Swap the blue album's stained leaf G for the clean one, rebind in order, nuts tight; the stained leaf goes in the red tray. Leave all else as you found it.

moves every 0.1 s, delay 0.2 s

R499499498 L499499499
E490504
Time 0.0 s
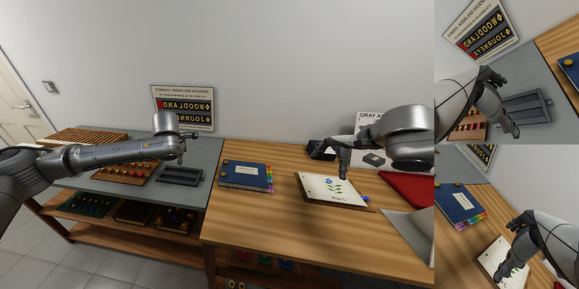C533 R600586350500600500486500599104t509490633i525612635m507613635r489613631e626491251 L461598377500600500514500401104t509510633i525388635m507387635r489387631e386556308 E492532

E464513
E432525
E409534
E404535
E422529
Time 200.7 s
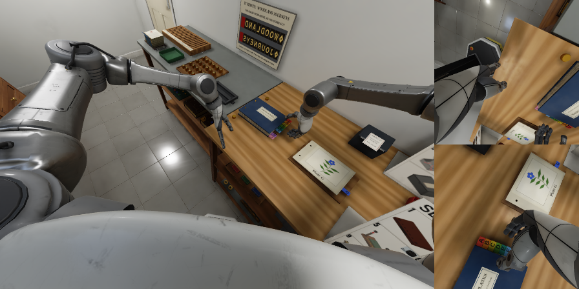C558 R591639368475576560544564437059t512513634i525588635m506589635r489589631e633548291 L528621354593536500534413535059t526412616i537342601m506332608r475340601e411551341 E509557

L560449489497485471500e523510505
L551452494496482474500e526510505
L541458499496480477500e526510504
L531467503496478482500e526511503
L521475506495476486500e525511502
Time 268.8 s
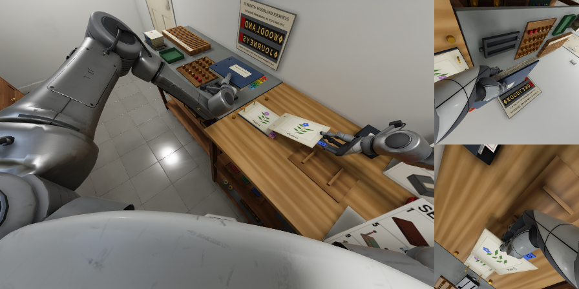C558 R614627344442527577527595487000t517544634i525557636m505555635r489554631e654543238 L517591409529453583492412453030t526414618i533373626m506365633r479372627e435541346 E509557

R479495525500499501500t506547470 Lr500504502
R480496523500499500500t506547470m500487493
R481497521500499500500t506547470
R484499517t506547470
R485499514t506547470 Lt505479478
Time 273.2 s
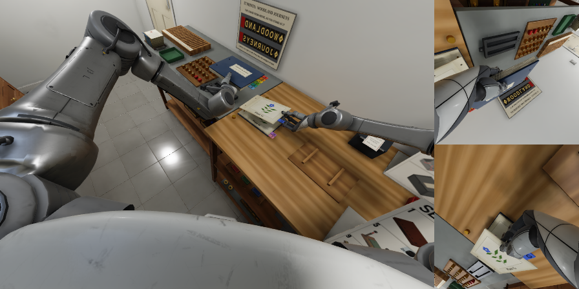C558 R585635380438516577519598494000t517543634i525556636m507555635r488553631e643561274 L518590409529453583492412453030t526414618i533373626m506365633r479372627e435541346 E509557

R498507498t504546471
R499505498t504546471
Rt504546471
Rt504546471
Rt504546471
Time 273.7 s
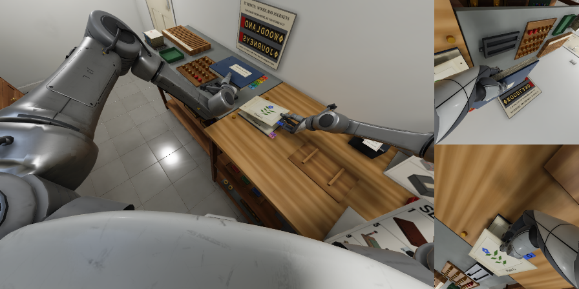C558 R585639380438516577519598494000t517543634i525556636m507555635r488553631e642564274 L518590409529453583492412453030t526414618i533373626m506365633r479372627e435541346 E509557

Rt504546471 Lt505479478
R498498498t504546471
R499498497t504546471
Rt504546471
Rt504546471 Lr500504502
Rt504546471
Rt504546471
Rt504546471
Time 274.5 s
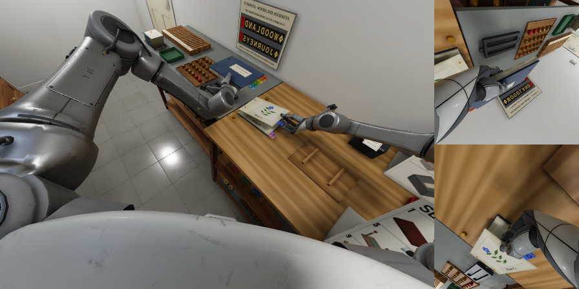C558 R585638380438516577519598494000t517543634i525556636m507555635r488553631e642564273 L518590409529453583492412453030t526414618i533373626m506365633r479372627e435541346 E509557

Rt504546471
Rt504546471
R498500498t504546471
R498504498t504546471
R498507499499500499500t504546471
R498508499t504546471
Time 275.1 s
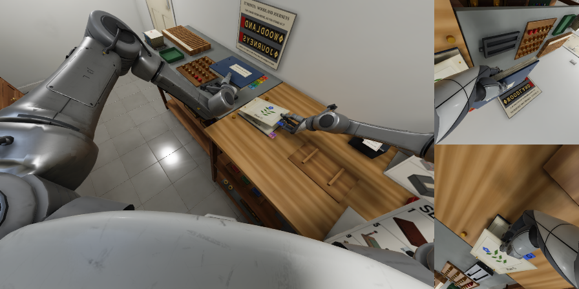C558 R585639380438516577519598494000t517543634i525556636m507555635r488553631e642565274 L518590409529453583492412453030t526414618i533373626m506365633r479372627e435541346 E509557

R498506499t504546471
Rt504546471r501492496
Rt504546471
Rt504546471
Rt503546471
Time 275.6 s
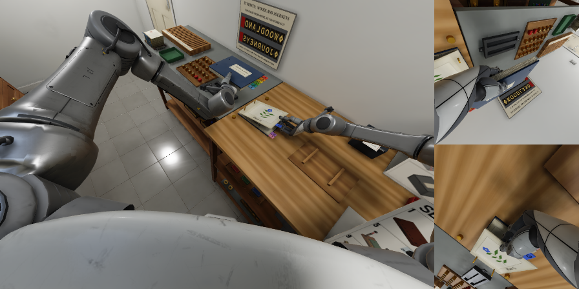C558 R585643380438518576520598493000t517543634i525556636m507555635r488553631e641567274 L518590409529453583492412453030t526414618i533373626m506365633r479372627e435541346 E509557

Rt501526489i496483492m499494497r500496498
Rt500500501i500499500m500499500r499500500
Rt500499500i500501500m500501500r500501500 Lr500504501
hold
Rt500501499i500501500m500501500r501501500
Rt500500499i500501500m500501500r500502500
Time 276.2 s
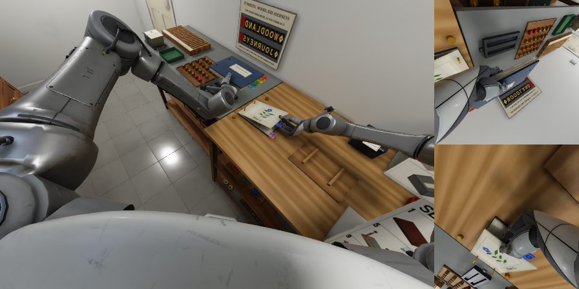C558 R585643380438518576520598493000t517541635i525557636m507556635r488554631e641567274 L518590409529453583492412453030t526414618i533373626m506365633r479373627e435541346 E509557

Rt500497499i500505499m500506499r500505500
Rt499493499i500511499m500510499r500510500 Lt506479477
Rt498490500i500514498m499512500r500513500 Lr501503502
Rt498490500i499514498m499511501r500513500
Rt498491501i499509500m499509501r500512500
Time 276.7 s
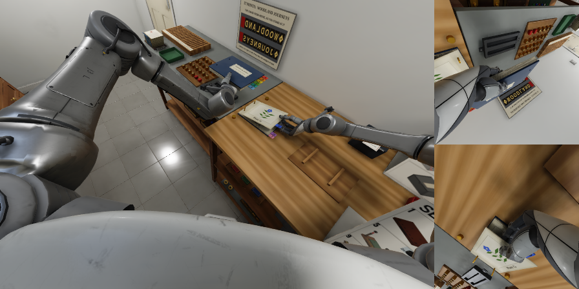C558 R585643380438518576519598493013t516536634i525566636m507564634r489562631e641567274 L518590409529453583492412453030t526414618i533373626m506365633r479373627e435541346 E509557

Rt499495500i500503501m500507500
Ri500500501
Lr500504502
R496499500496500496500i500499500
R492498502489501491500
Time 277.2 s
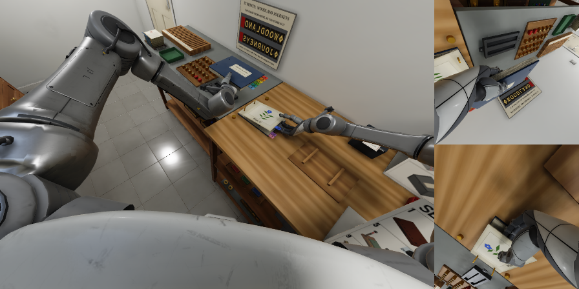C558 R585643380438518576519598493034t515526634i525577635m507576635r489576631e641567274 L518590409529453583492412453030t526414618i533373626m506365633r479372627e435541346 E509557

R490497505484501487500i500498500
R490497506483501485500m500501501e472464545
R493499504482501486500 Lt505479478
R496500502481502487500
R499501500481502488500
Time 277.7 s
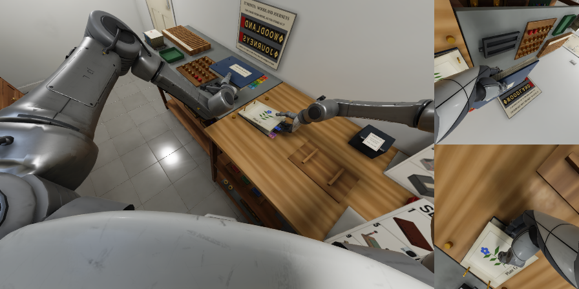C558 R582643382445545570537588472034t515526634i525576635m507576635r489577631e634551289 L517590409529453583491412453030t526414618i533373626m506365633r479372627e435541346 E509557

R501501499481501489500m500499500
R502503496483501491500
R503504495486501492500
R505504493489501493500
R506502491492500495500i500501500
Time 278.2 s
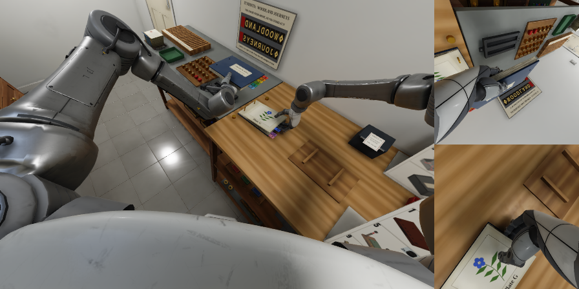C558 R583647381458575551551566445033t515526634i525575635m507576636r489577631e622545302 L518590409529453583491412453030t526414618i533373626m506365633r479372627e435541346 E509557

R507497490495500497500i500501500
R508491488
R509483487
R510477486501500500500
R510478483502501498500
